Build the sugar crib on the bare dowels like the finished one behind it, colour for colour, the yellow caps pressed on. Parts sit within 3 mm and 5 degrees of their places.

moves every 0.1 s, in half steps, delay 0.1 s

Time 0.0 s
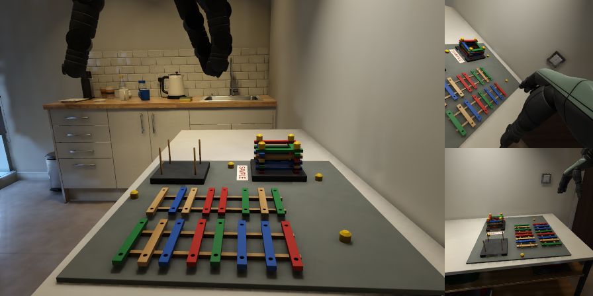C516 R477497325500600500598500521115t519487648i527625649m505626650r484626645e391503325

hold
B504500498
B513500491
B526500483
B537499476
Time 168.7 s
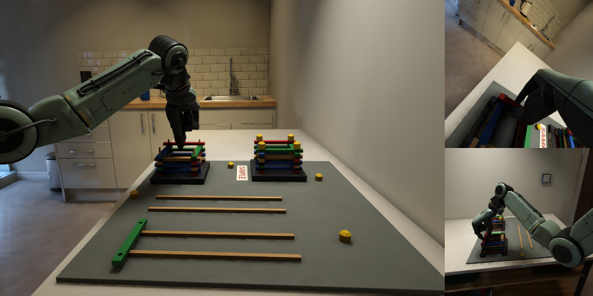C516 R468547443502600500513500599001t520542648i522570650m508554576r487552567e403523367

Rt500499500i500501500
hold
Rt500499500i500501500
Ri500501500
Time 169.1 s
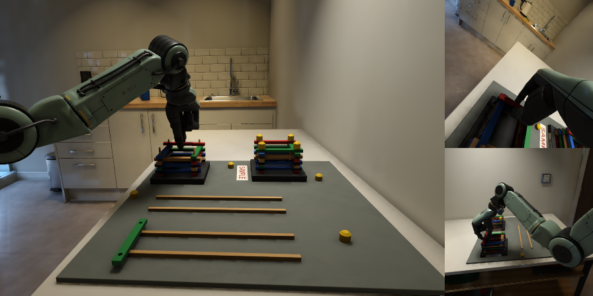C516 R468547443502600500513500599003t519540648i522572650m508554576r487552567e403523367

Rt500496500i499504500
hold
Rm500499503r500498504
Ri500502500m500499505r500497507
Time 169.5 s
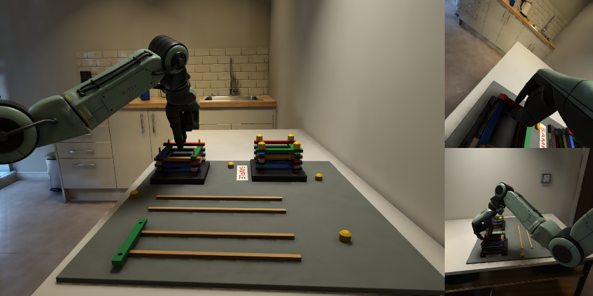C516 R468547443502600500513500599008t519537648i521575650m508554576r487552567e403523367

Rt500499500m500497507r500497508
Rm500500508r500499507
Rr500500505
Rm499501505
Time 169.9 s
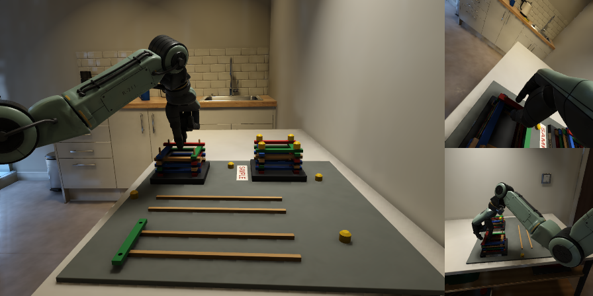C516 R468547443502600500513500599009t519536648i521577650m509551583r487548576e403523367

R500492500r500500502
R500480500m500500503
R498466489500502500500
R498456472498506499500
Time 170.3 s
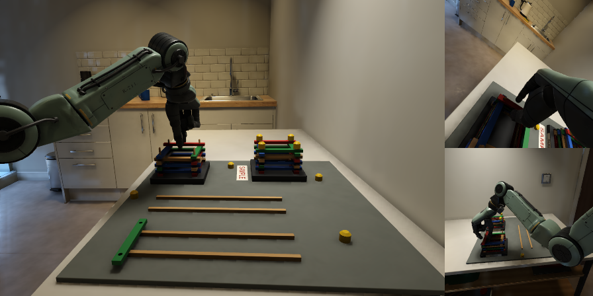C516 R468545443502600500513499599010t519536648i521577650m508552588r487549579e403522368

R495460448499514497500
R490476423499526494500
R489490407497536493500
R489498403496544492500
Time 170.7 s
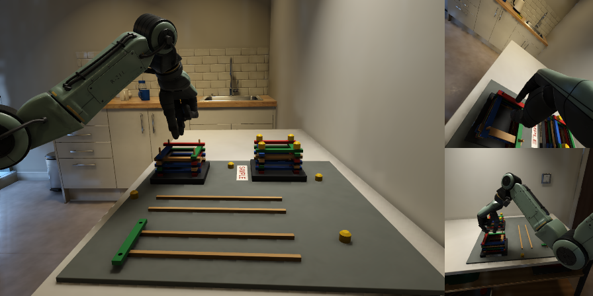C516 R467538435504600500521499598010t519536648i521577650m508552589r487549579e400525363

R488502402496550492500
R488502402494554491500
R489506403491558492500
R489510403488560492500
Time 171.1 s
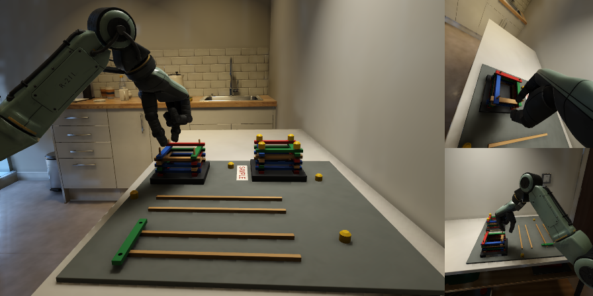C516 R464537410510599495558499582010t519536648i521577650m508552589r487549579e385532352

R491516404488562492500
R491522407488562492500
R491526407486560493500
R493526405486556495500
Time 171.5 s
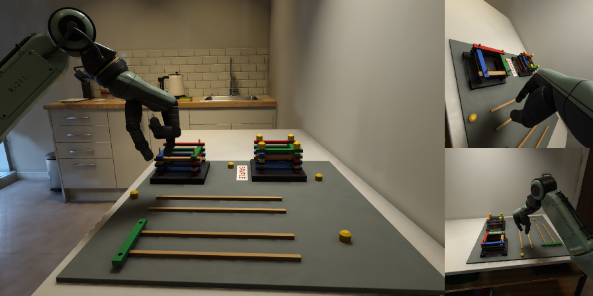C516 R462540389510598483588499547010t519536648i521577650m508552589r487549579e372534345

R493528405487552498500
R493528405487548498500
R493528408488542499500
R494526413490532500500
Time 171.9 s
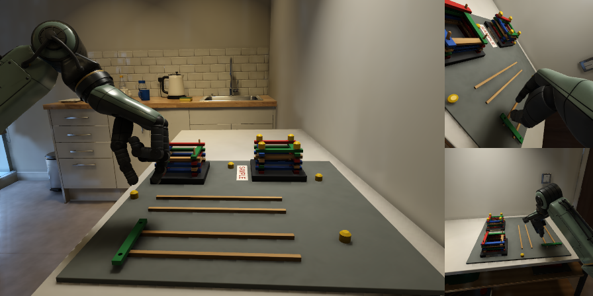C516 R460546367503596472600499508010t519536648i521577650m508552589r487549579e364535340

R493528425493522500500
R494532445
R497530466
R499522484
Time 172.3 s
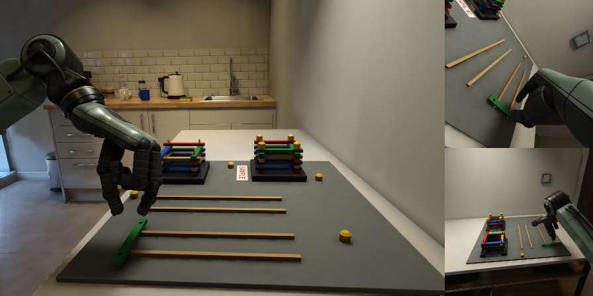C516 R458551352498595468600499492010t519536648i521577650m508552589r487549579e358535338

R499514497
R500508500
hold
hold
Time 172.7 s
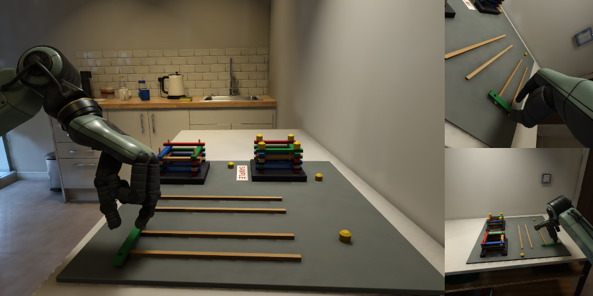C516 R458556349498595468600499492010t519536648i521577650m508552589r487549579e355534337

hold
R500514500
R499528502t500504499i500496499m500500499
R499532502t500501500i500498500m499500500
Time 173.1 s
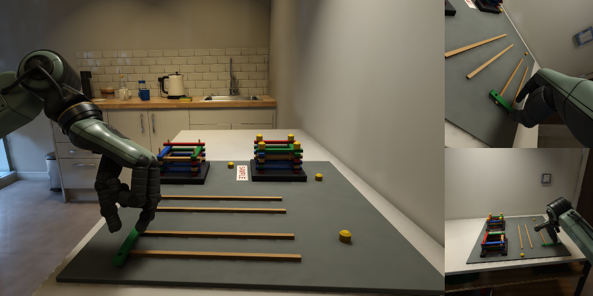C516 R458558349498595468600499492010t519536648i521577650m508552589r487549579e355534337

R500530500500498500500t500501500i500498500
R500522500t501505499i501495499m500500499r500500498
R500514500t500499500i499500500m500500501r500500501
R500506500t500503499i500496499m500500499r500500499
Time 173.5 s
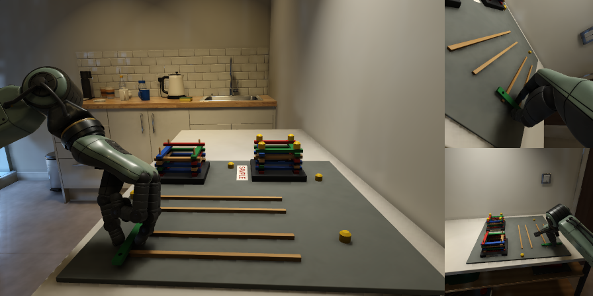C516 R458563349498595468600499492005t519538648i521573650m508552589r487549579e353534336

R500502500t501505499i501494499m500500496r500500497
Rt501506499i501493498
Ri501496499m500500496r500500496
Rt500505499i500495499m500500496r500500497
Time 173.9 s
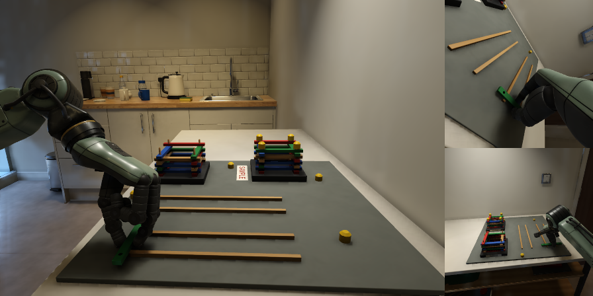C516 R458564349498595468600499492001t520541648i522570649m508552585r487549576e352534335

Rt501509498i501492498m500500496r500500497
Ri501491497m500500496r500501497
Rt501511497i502490497m500500496r500501497
R500498500r500501497
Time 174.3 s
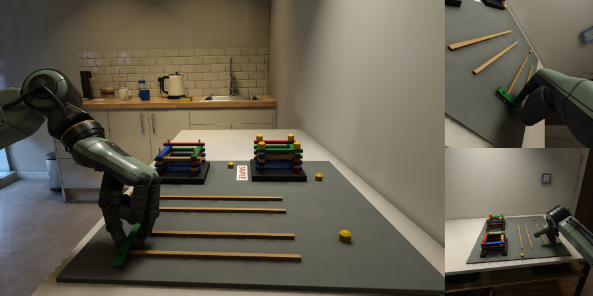C516 R458564349498595468600499492001t520541648i522569649m508553580r487549572e352534335

R500488500m500501497r500501497
R502472504
R504454522500494500500
R507442543500486500500m500501499r500501499
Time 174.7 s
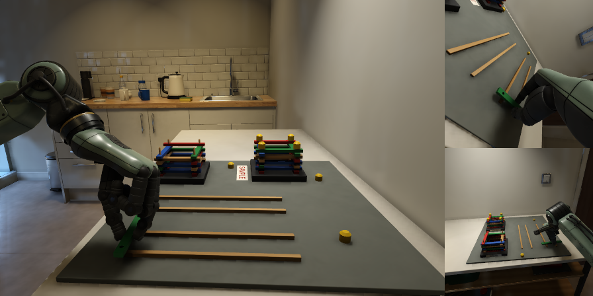C516 R458560350499595468600499493001t519542648i522570650m508554577r487551568e353534336

R507442563500470500500
R510450577502454501500
R509458582502444501500
R510460580500440500500
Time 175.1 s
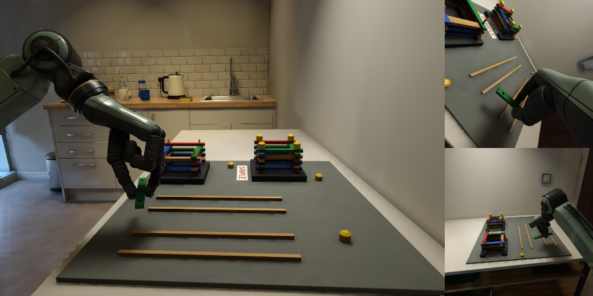C516 R461548365508595469598499520001t519542648i522570650m508555576r487551568e360535338

R509462574502438501500
R509466572502438501500
R510470573503438499500
R510474573504438501500
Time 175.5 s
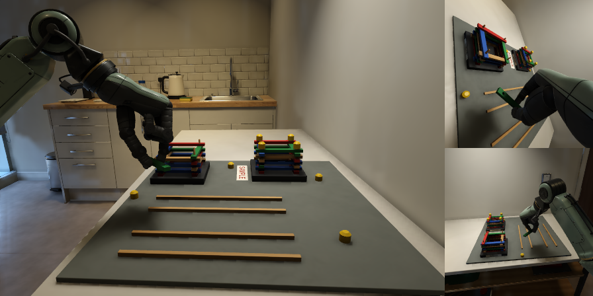C516 R463539382521594475578499563001t519542648i522570650m508555576r487551568e367535342

R511480576503438502500
R513486580502438501500
R515492583502442501500
R514498585503448502500
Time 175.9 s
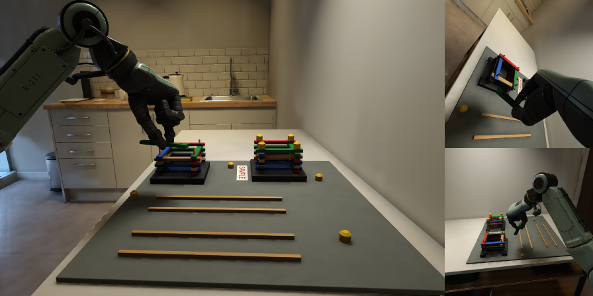C516 R466535400530595487541499591001t519542648i522570650m508555576r487551568e379533347

R512500578503458502500
R511500566503470499500
R510504553503484499500
R507510539t503510497
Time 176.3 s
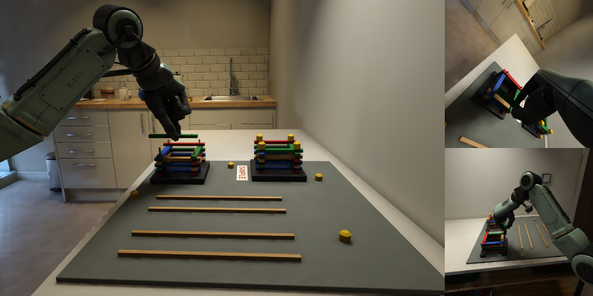C516 R469535417532595497514499599001t519542648i522570650m508555576r487551568e389530354

R504512522
R502512508
hold
hold
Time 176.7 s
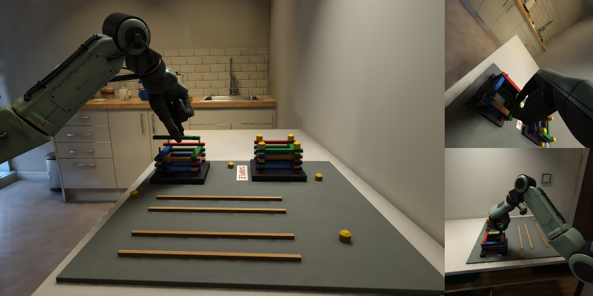C516 R470538421531595498513498599001t520542648i522570650m508555576r487551568e391530356

hold
hold
R499514502500496500500
R499526502497492501500
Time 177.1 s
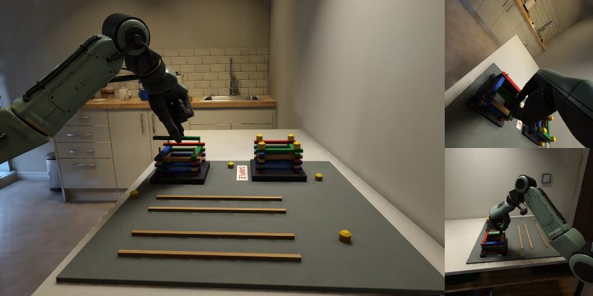C516 R470538421532595498513498599001t520542648i522570650m508555576r487551568e390530355

R500524500
R501516498500498500500
R498514499
R498512499
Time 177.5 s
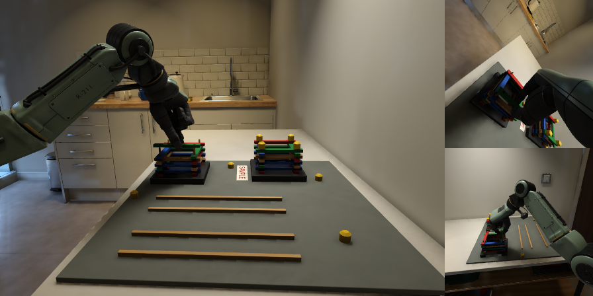C516 R470543421531595498510499600001t520542648i522570650m508555576r487551568e389530355

R500506500
hold
hold
R500506500
R500512500
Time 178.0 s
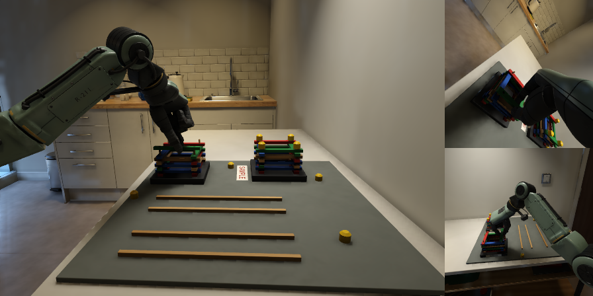C516 R470544421531595498510499600001t520542648i522570650m508555576r487551568e388531354

R500514500
R500512500
R500508500
hold
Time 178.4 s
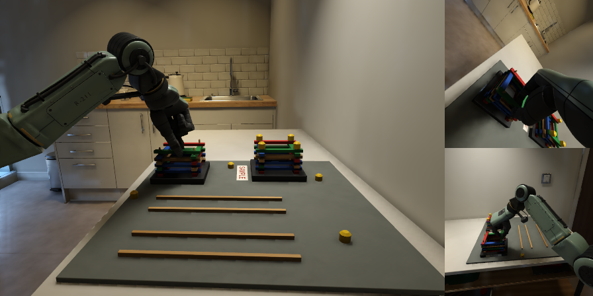C516 R470547421531595498510499600001t521542648i522570650m508555576r487551568e387531354

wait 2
Rt500505499i500495499
Rt500499500i500499500
Ri500501500
hold
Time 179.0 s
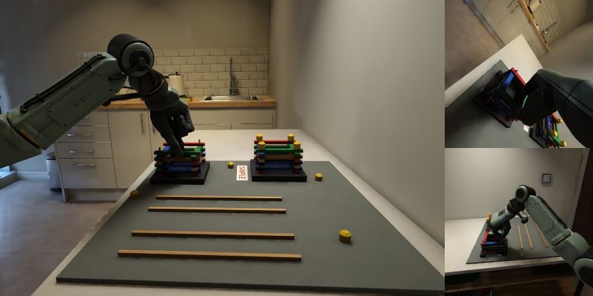C516 R470547421531595498510499600003t520540648i522571650m508554576r487551568e387531353

Rt501500500i500501500
Rt500499500i500501500
Rt500496500i500504500
hold
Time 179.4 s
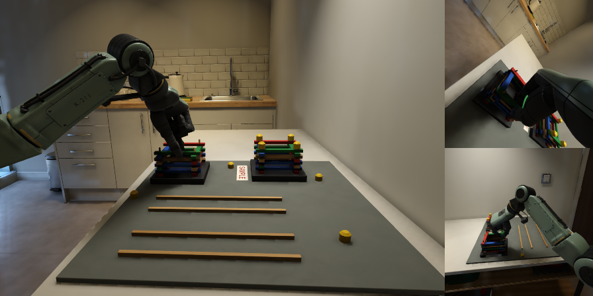C516 R470547421531595498510499600004t521540648i522572650m508554576r487551568e387531353

Ri499503500m500500502r500499503
Ri499502500m500498508r500499506
Rt499499501i499502500m500499505r500499506
R500498500m500499508r500499507
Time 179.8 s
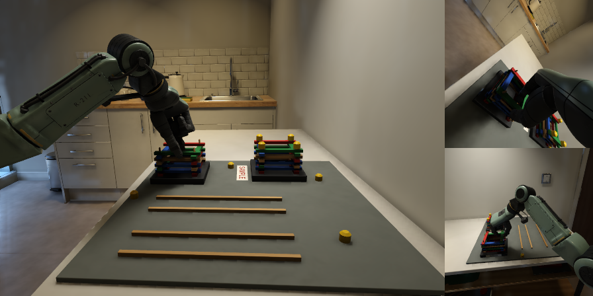C516 R470547421531595498510499600009t520536648i521576650m508553581r487550572e387531353

R500490500m500500506r500499506
R500478500m500500506r500499505
R512466508499508502500r500499502
R531456522499520504500m500500502
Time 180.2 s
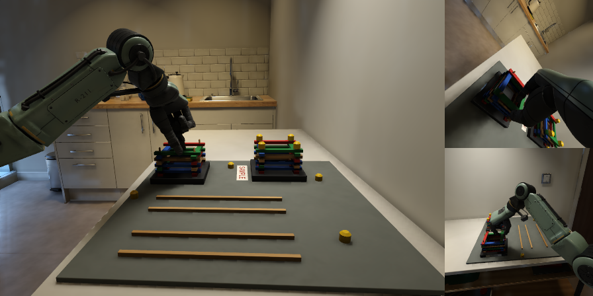C516 R470544421531595498511499599011t519535649i521577650m508553588r487549579e388531354

R547460535502536508500
R560478544504554512500
R563492546505562513500
R559498541506564512500
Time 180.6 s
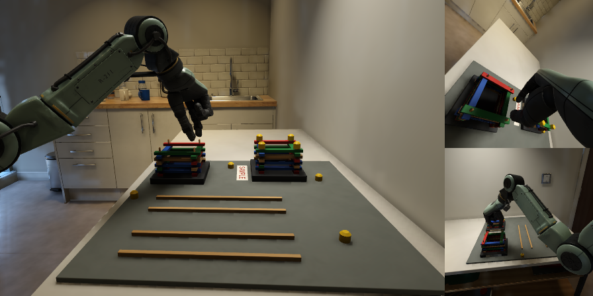C516 R481537429522597490542500591011t519535649i521577650m508553589r487548579e398526362

R554500537508564510500
R554498537510564507500
R555504536513566506500
R554512535513566506500
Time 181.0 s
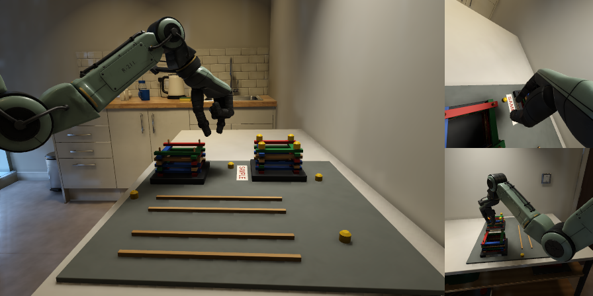C516 R493537437508599490580500560011t519535649i521577650m508553589r487548579e406519373

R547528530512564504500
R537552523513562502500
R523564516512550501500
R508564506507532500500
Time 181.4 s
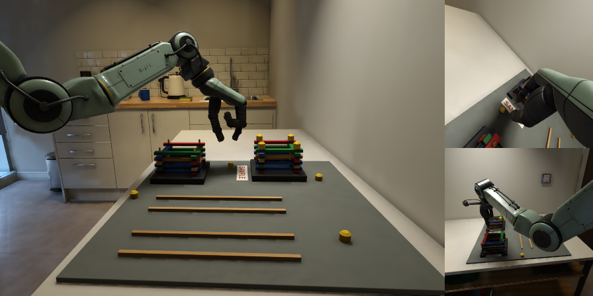C516 R502545444500600497599501516011t519535649i521577650m508553589r487548579e411513381

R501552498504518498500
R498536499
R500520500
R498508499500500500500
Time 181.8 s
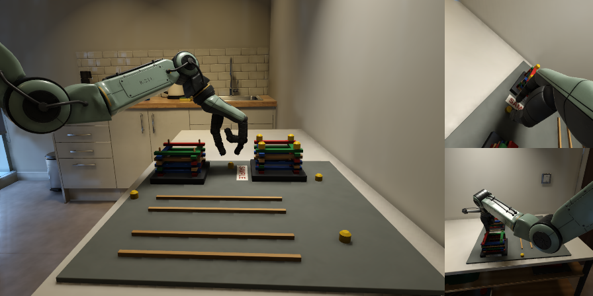C516 R503554444500600500600500504011t519535649i521577650m508553589r487548579e410513382

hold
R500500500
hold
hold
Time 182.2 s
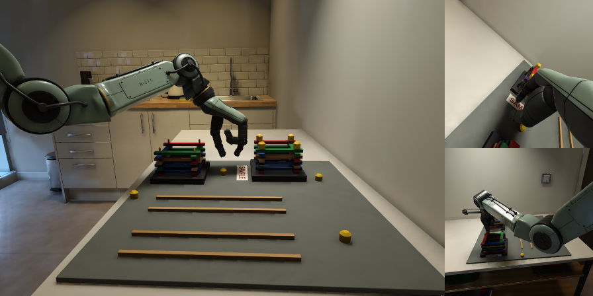C516 R502556444500600500600500504011t519535649i521577650m508553589r487548579e409514381

R495500487500492500500
R490500472500482500500
R485500458500472500500
R482498451500466500500
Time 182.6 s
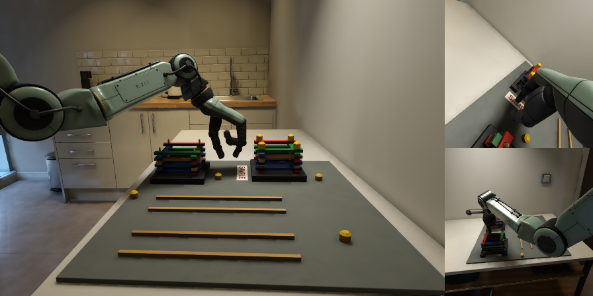C516 R501556440500600500599500514011t519535649i521577650m508553589r487548579e408516378

R486500461500474500500
R491500477500486500500
R497502491
hold
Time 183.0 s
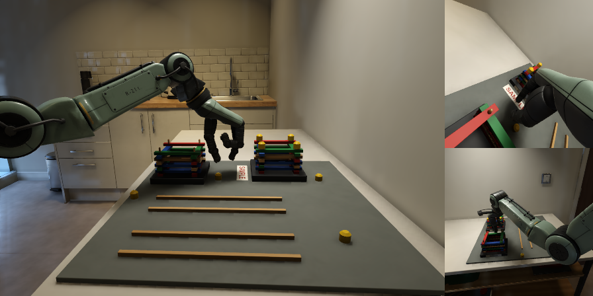C516 R498555433501600500595499530011t519535649i521577650m508553589r487548579e404521370

hold
hold
R500498493500476500500
R499500484499452502500
R500500483502442501500
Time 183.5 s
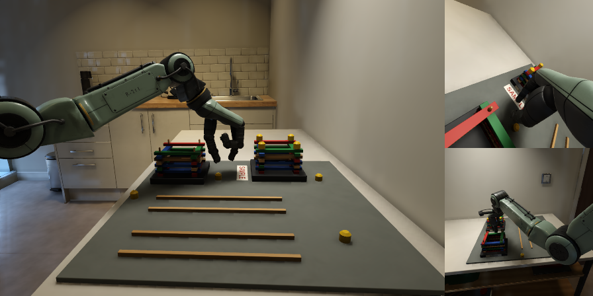C516 R498556432501600500593500537011t519535649i521577650m508553589r487548579e404522369

R499498484502438501500
R497500483502436501500
R497500483502436501500
R493500478500444500500
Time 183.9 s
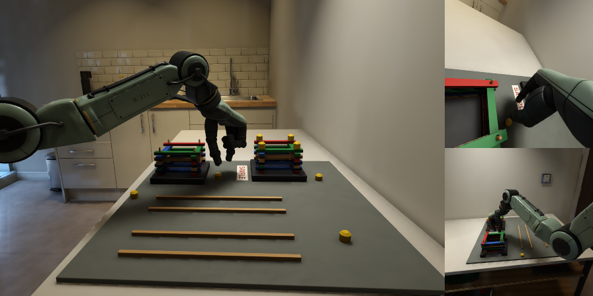C516 R498556429500600500566500575011t519535649i521577650m508553589r487548579e408521364

R489500473500458500500
R488500475501476503500
R489498480
R492498490
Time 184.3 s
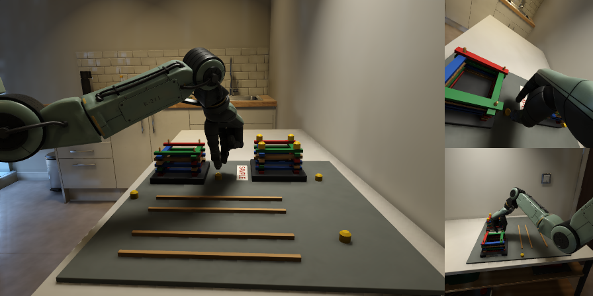C516 R496556424501600500540500592011t519535649i521577650m508553589r487548579e412520361

hold
R500502500500500500500
hold
R500502500
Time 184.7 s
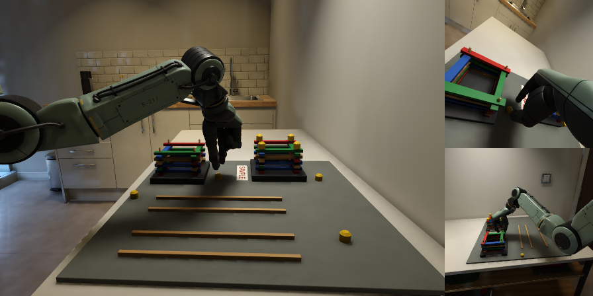C516 R495556422500600500538500592011t519535649i521577650m508553589r487548579e411520360

R497514501
R494528501
R496534502
R499532502
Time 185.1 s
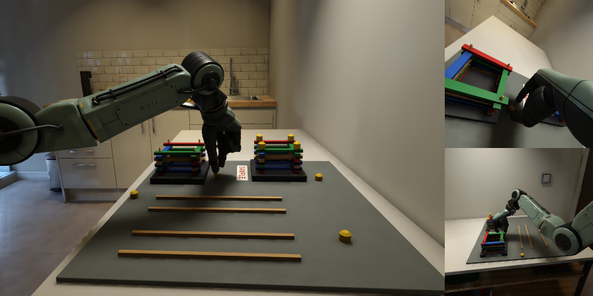C516 R494559422500600500538500592011t519535649i521577650m508553589r487548579e410521360

R500524500
R500516500
hold
hold
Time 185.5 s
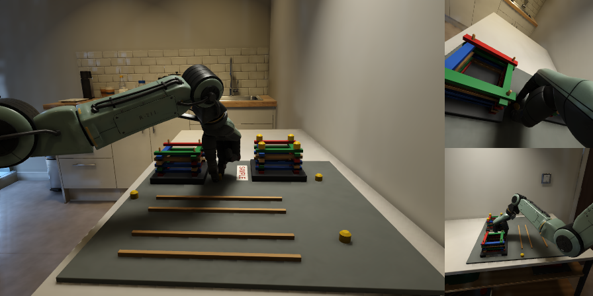C516 R494564423500600500538500592011t519535649i521577650m508553589r487548579e409522359

hold
R499504497t500505500i500497500
Rt500506500i500495500
Rt500507500
R500502500t500508499i501494500
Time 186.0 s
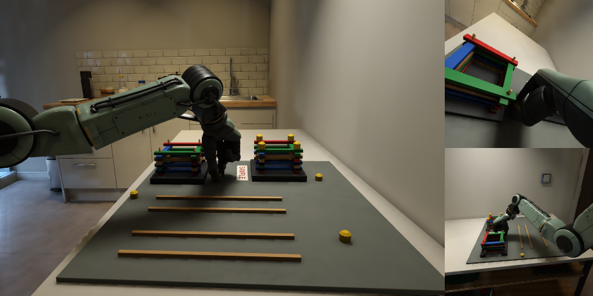C516 R494564422500600500538500592008t519537650i521575650m508553589r487548579e409522359

R502492501t500508499i501495500
R502474504500502500500t501507498i501495499
R502444501500508500500t501512496i501488495m500500497r500500497
R500420500500516500500t502518494i503482493m500499496r500500496
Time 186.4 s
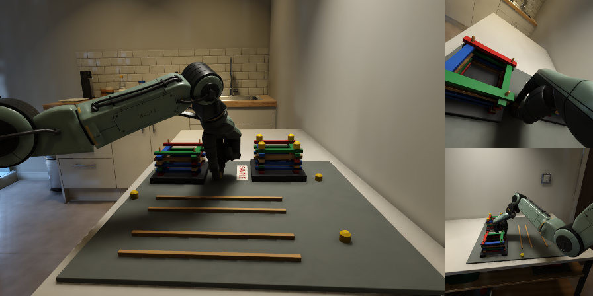C516 R494562423500600500539500592003t519541650i521573651m508553589r487548579e409521360

R498408499500528500500t502519493i503482493
R496406499500536500500m500500496r500500497
R485418497500536500500t502518494m500500496r500500497
R473434493499534502500i503483494m500500496r500500497
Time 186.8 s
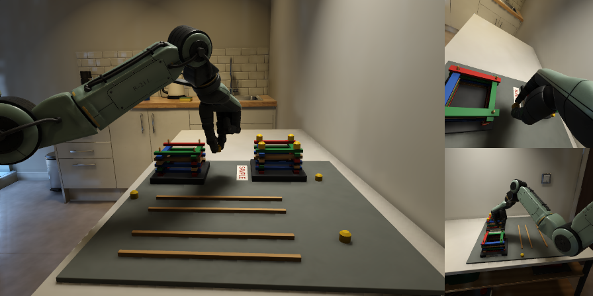C516 R494542422500600500556499583002t519541649i521572650m508552585r487549575e410521361

R456460489499528502500m500500496r500501497
R447486485499522502500m500500496r500501497
R451508486499514502500
R466518489500506500500m500501497r500501497
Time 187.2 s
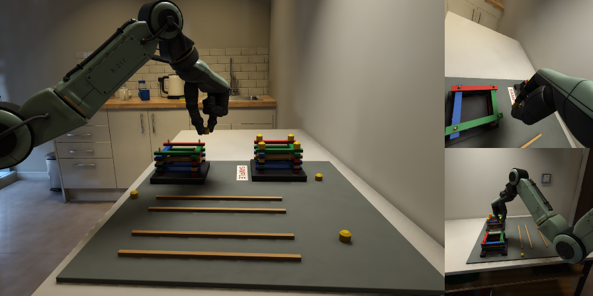C516 R485533420500600500573500568002t519541649i521572650m508552580r487549571e404524362

R482518495
R496514499499500502500
R500510500t503518494m500501499r500502499
hold
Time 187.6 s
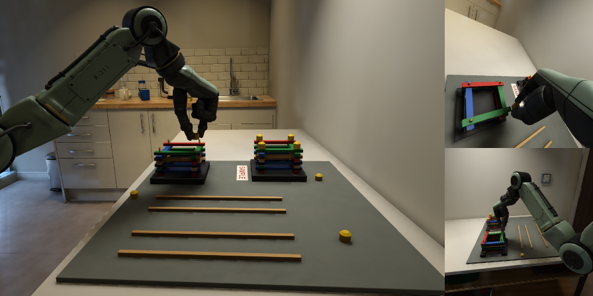C516 R480536419500600500575500566002t519541649i521572650m508553577r487550568e398526360

hold
hold
R495508504
R490518508
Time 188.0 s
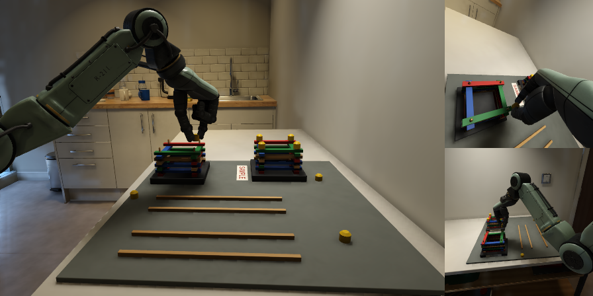C516 R480537419500600500575500566003t519541649i521572650m508554576r487552567e398526360

R491520506
R497516501
R500514500
R500512500
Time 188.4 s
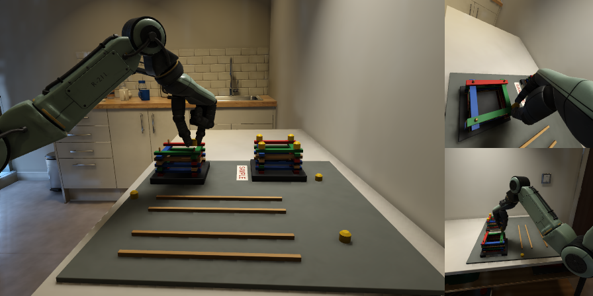C516 R479540420500600500575500566003t519541649i521572650m508554576r487552567e396527359

R500508500
hold
hold
hold
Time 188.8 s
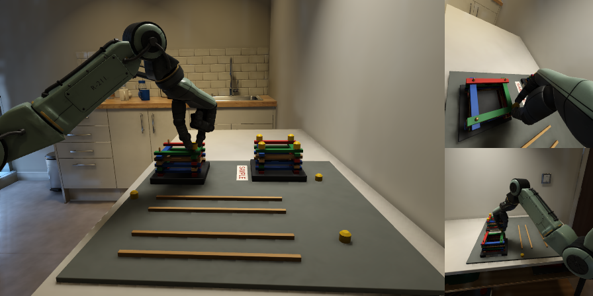C516 R479542420500600500575500566003t519541649i521572650m508554576r487552567e395528359

R500502500
R500506500
R500510500
R500510500
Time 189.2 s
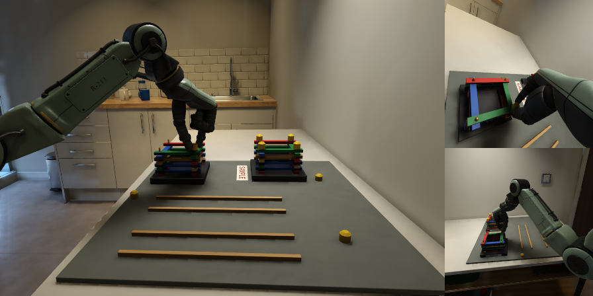C516 R479543420500600500575500566003t519541649i521572650m508554576r487552567e395528358

R498512499
R498516499
R500520500
R500520500
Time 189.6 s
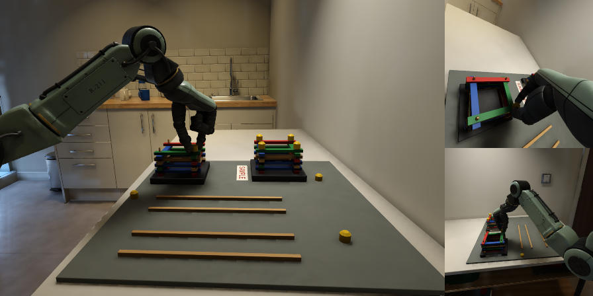C516 R479544420500600501575499566003t519542649i521572650m508554576r487552567e394528358

R500518500
R502502501500500500500
R500502500499500502500
hold
